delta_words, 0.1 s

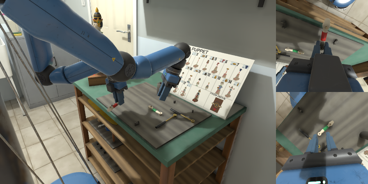R 112 416 774, -32 95 -3, -11 -1 99, 29. L -90 451 789, 10 99 11, -75 0 67, 16. Base. Camera 520, 0 45 89, 100 0 0

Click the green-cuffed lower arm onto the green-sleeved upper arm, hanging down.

R down 2 near 1 ccw 9 tipright 1 L close 16 B500500500
